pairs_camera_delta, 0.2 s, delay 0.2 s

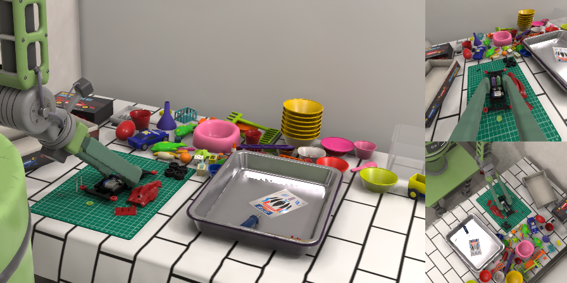R -189 58 1203, 33 35 88, 87 25 -42, 41. Camera 602, 5 -91 -42

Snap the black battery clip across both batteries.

position x=-1 y=+2 z=+1 grip=+13
